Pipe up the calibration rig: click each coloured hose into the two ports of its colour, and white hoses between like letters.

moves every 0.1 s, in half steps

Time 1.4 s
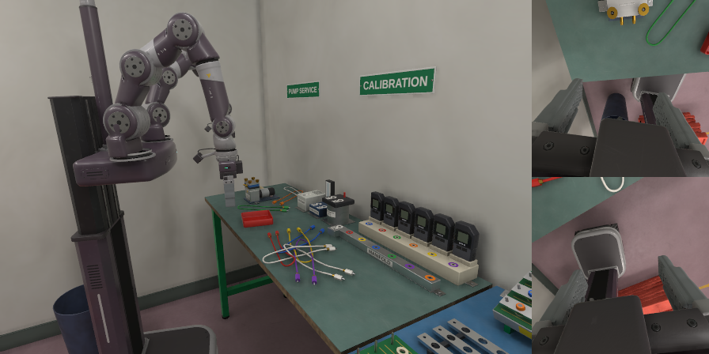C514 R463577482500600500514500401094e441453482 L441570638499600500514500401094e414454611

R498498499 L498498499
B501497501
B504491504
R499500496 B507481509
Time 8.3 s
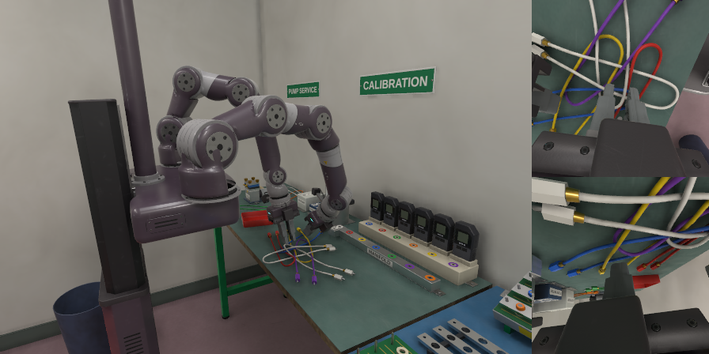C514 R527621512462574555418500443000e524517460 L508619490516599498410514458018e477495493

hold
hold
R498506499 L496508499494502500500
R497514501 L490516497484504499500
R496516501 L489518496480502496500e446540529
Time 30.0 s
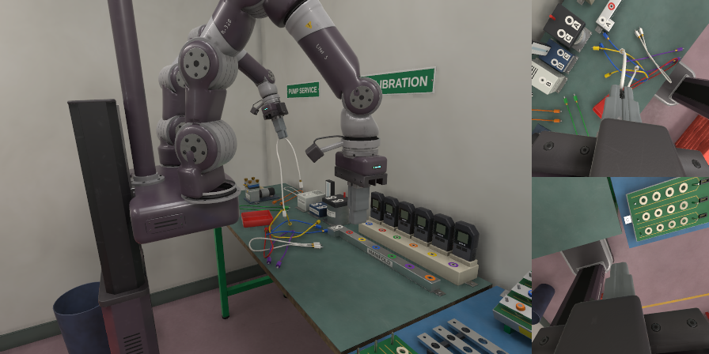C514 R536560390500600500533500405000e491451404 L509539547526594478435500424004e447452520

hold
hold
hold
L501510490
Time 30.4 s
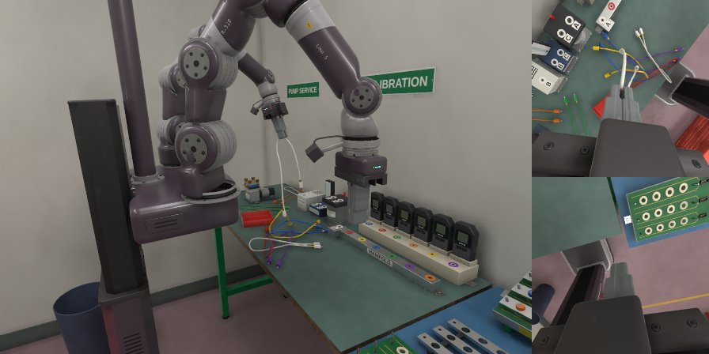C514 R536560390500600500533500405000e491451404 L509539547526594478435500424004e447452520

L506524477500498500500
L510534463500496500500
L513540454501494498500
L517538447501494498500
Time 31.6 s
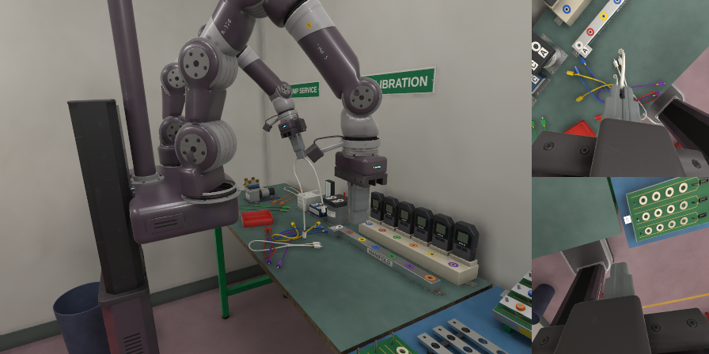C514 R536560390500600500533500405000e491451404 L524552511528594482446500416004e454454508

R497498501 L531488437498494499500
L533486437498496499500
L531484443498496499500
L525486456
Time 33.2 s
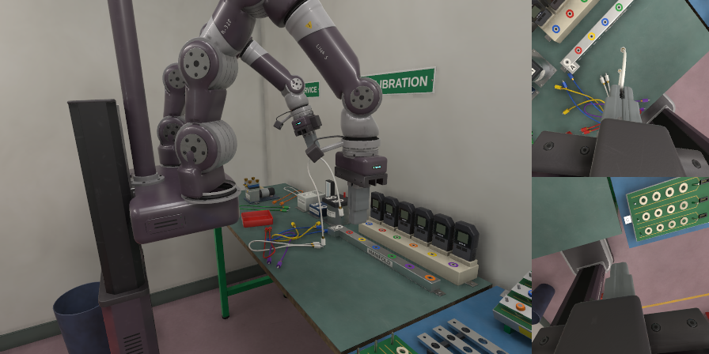C514 R536560390500600500533500405000e491451404 L533549495529594483449500414004e459455501

hold
hold
hold
hold
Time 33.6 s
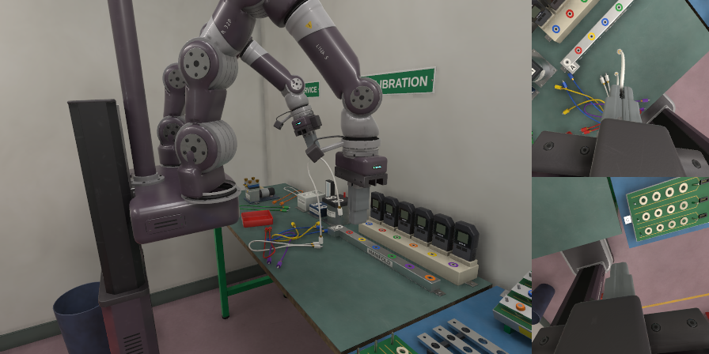C514 R536560390500600500533500405000e491451404 L533549495529594483449500414004e459455501

hold
hold
hold
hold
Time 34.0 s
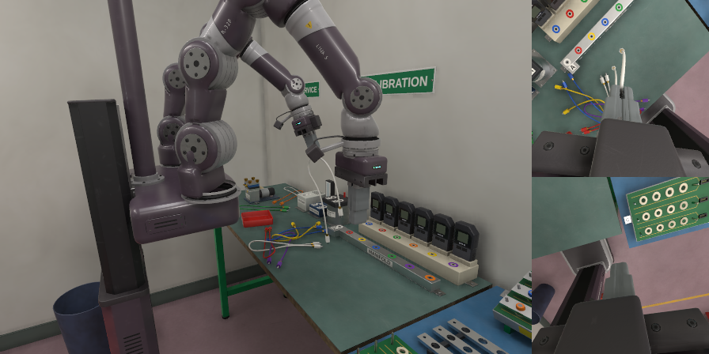C514 R536560390500600500533500405000e491451404 L533549495529594483449500414004e459455501

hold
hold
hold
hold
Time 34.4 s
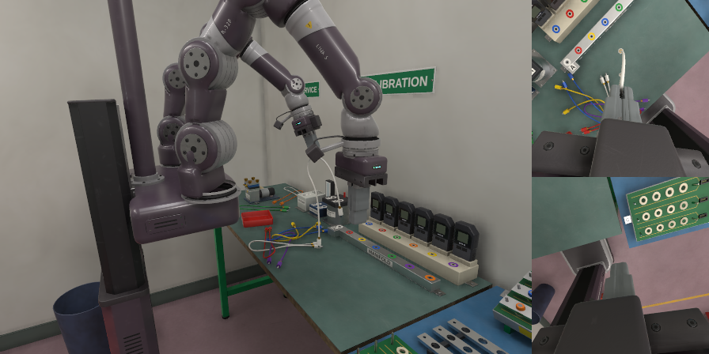C514 R536560390500600500533500405000e491451404 L533549495529594483449500414004e459455501

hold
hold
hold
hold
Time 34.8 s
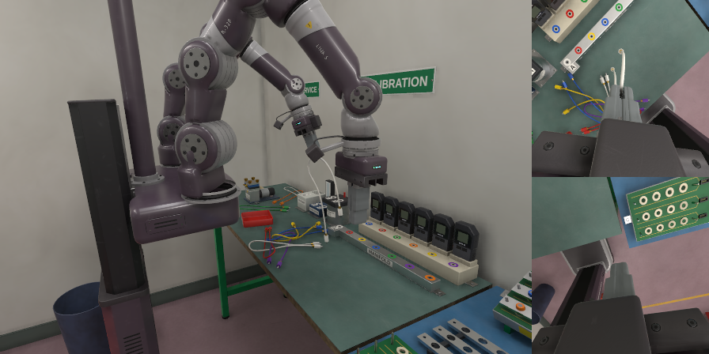C514 R536560390500600500533500405000e491451404 L533549495529594483449500414004e459455501

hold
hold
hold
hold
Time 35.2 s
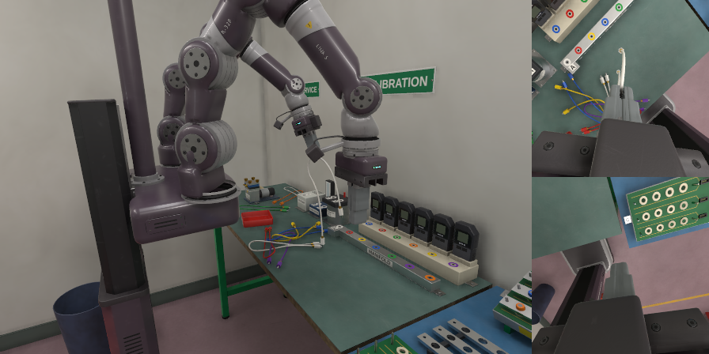C514 R536560390500600500533500405000e491451404 L533549495529594483449500414004e459455501

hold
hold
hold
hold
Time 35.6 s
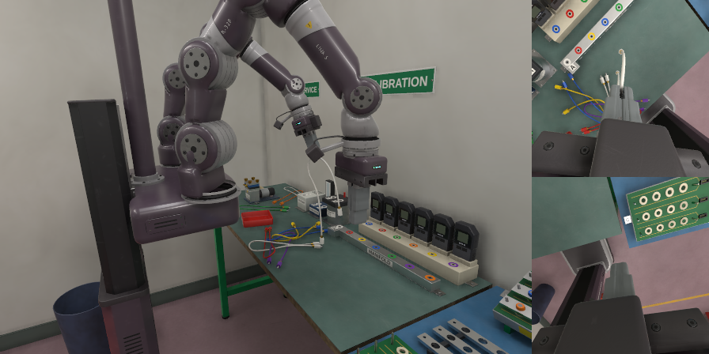C514 R536560390500600500533500405000e491451404 L533549495529594483449500414004e459455501

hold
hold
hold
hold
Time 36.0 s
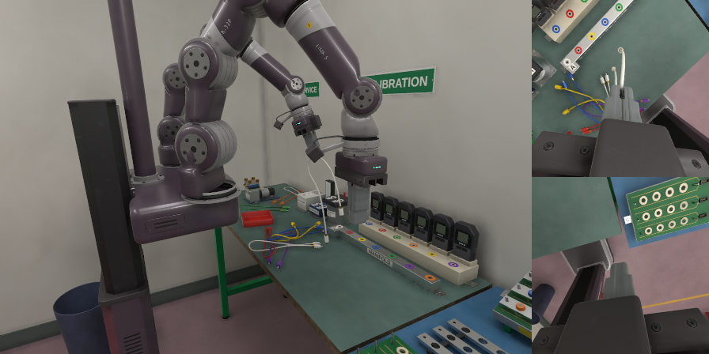C514 R536560390500600500533500405000e491451404 L533549495529594483449500414004e459455501

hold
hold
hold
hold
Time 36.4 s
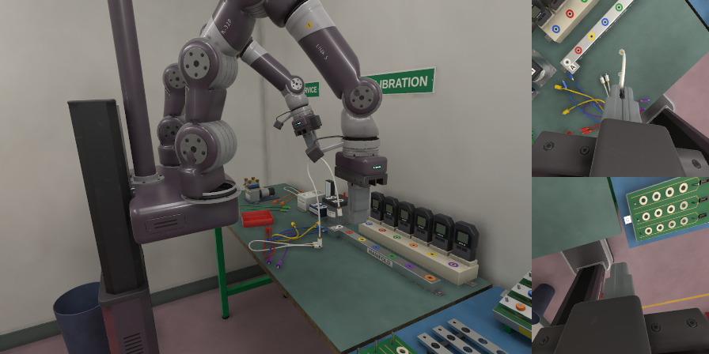C514 R536560390500600500533500405000e491451404 L533549495529594483449500414004e459455501

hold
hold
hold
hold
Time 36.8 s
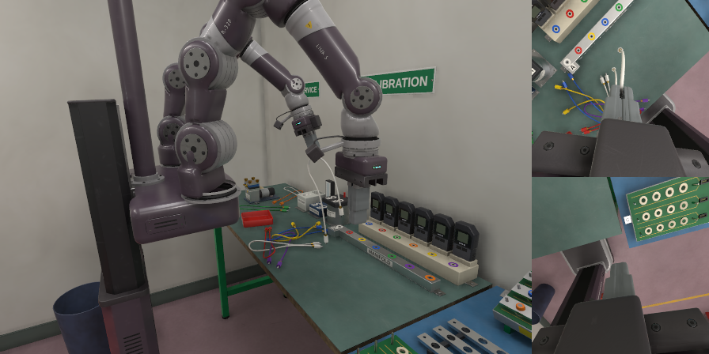C514 R536560390500600500533500405000e491451404 L533549495529594483449500414004e459455501

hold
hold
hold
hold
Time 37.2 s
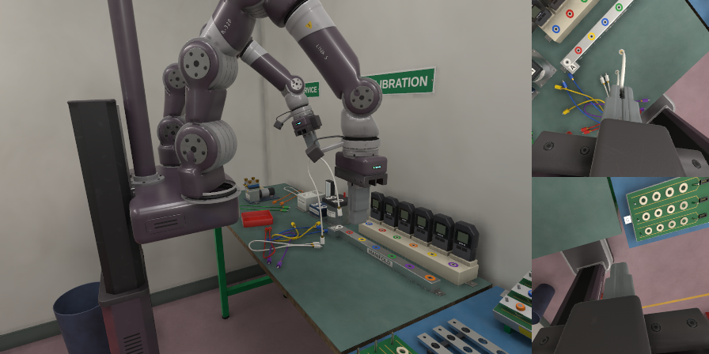C514 R536560390500600500533500405000e491451404 L533549495529594483449500414004e459455501

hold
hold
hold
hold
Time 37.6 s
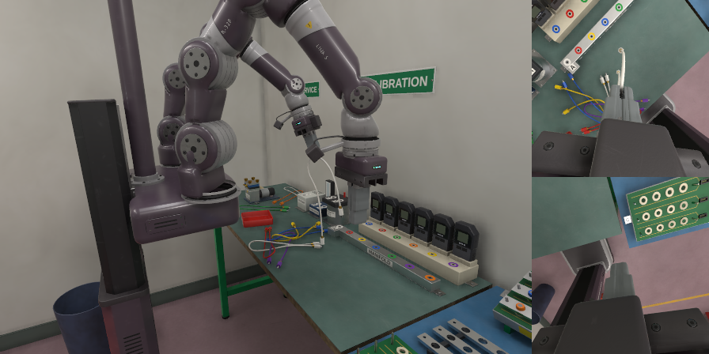C514 R536560390500600500533500405000e491451404 L533549495529594483449500414004e459455501

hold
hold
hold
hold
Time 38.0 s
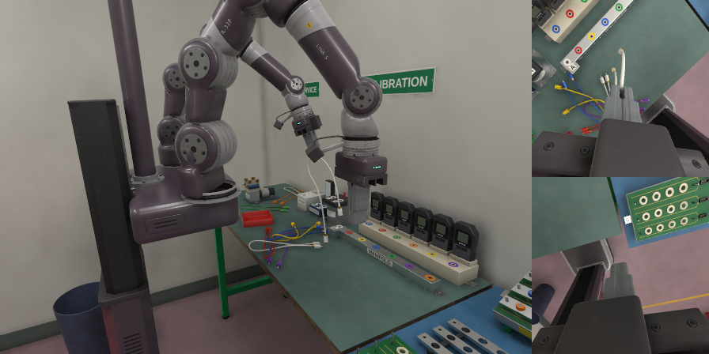C514 R536560390500600500533500405000e491451404 L533549495529594483449500414004e459455501

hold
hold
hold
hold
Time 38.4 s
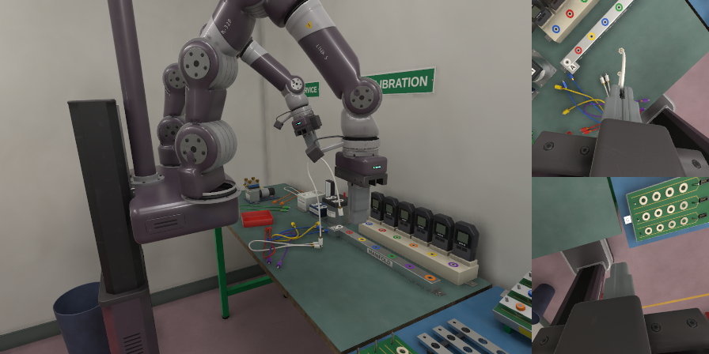C514 R536560390500600500533500405000e491451404 L533549495529594483449500414004e459455501

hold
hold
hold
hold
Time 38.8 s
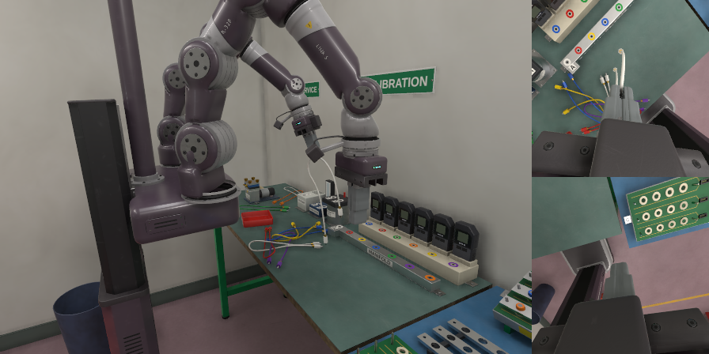C514 R536560390500600500533500405000e491451404 L533549495529594483449500414004e459455501

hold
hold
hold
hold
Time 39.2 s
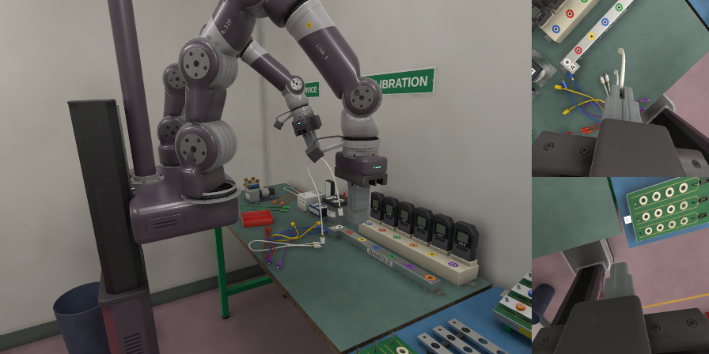C514 R536560390500600500533500405000e491451404 L533549495529594483449500414004e459455501

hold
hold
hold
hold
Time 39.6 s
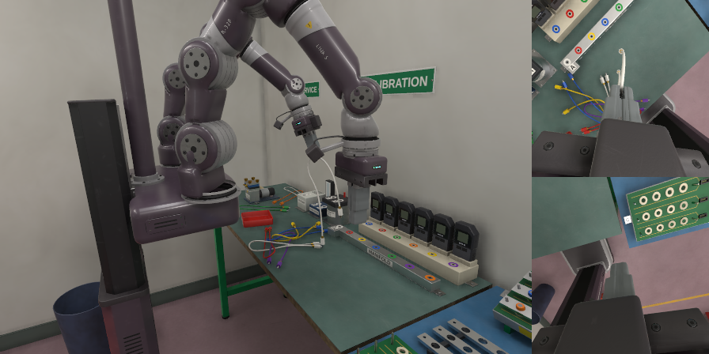C514 R536560390500600500533500405000e491451404 L533549495529594483449500414004e459455501

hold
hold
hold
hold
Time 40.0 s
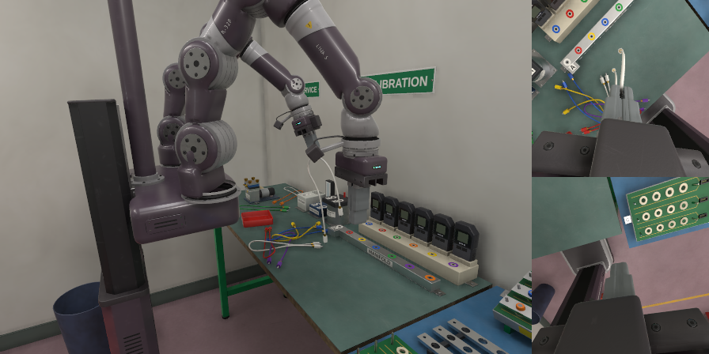C514 R536560390500600500533500405000e491451404 L533549495529594483449500414004e459455501

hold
L513498485
L529498469499502497500
L545498452497504497500
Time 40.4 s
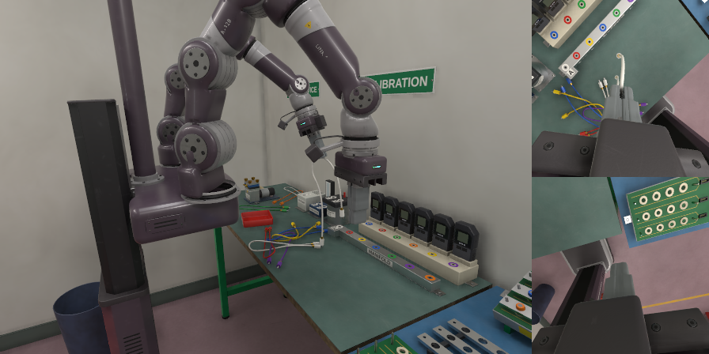C514 R536560390500600500532500405000e491451404 L538549490530594482449500414004e461456500

L557498441497504497500
L561498436497504495500
L562498434496504494500
L562498434494506494500
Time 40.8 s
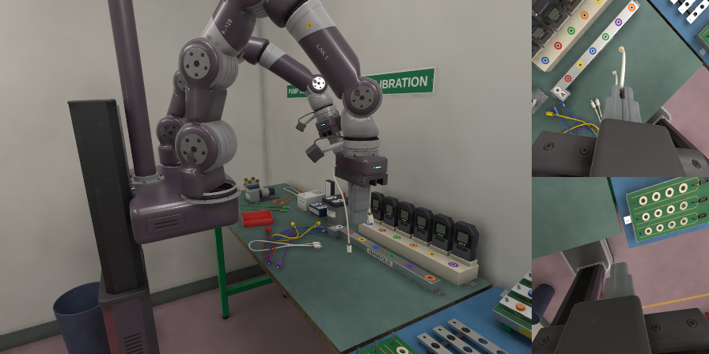C514 R536560390500600500533500405000e491451404 L552549476531593479446499416004e471462495

L561500436494506494500
L563500436496506492500
L563502436496506492500
L563506436494506492500
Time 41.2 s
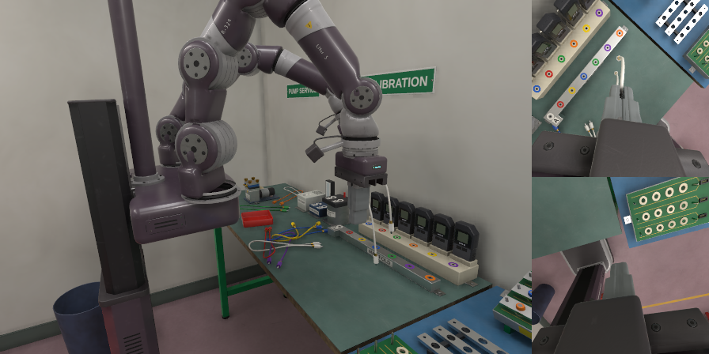C514 R536560390500600500533500405000e491451404 L566550462533591476442499419004e481472489

L560512438494506494500
L545530439494506494500
L527548444494506492500
L497560453494506492500
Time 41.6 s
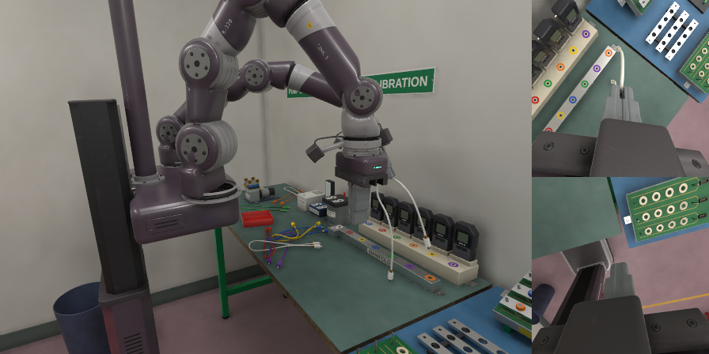C514 R537560390500600500533500405000e491451404 L575558450535589471438499421004e489484483

L472568463496506492500
L455572471496506492500
L449572477496506494500
L446570478495506496500
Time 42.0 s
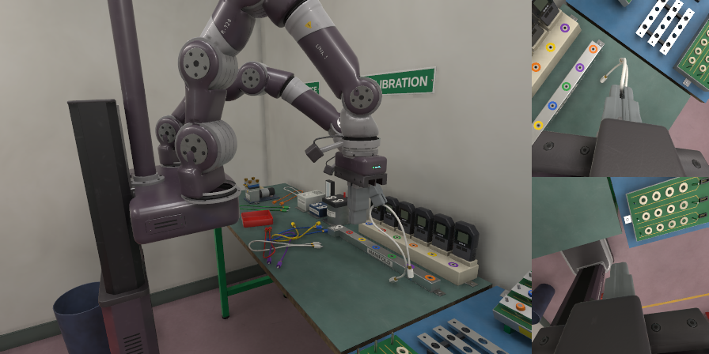C514 R536560390500600500532500405000e491451404 L566574443538586466435499424004e488486479

L446570478495506496500
L444568478497506495500
L442566477497506495500
L442566477497506497500
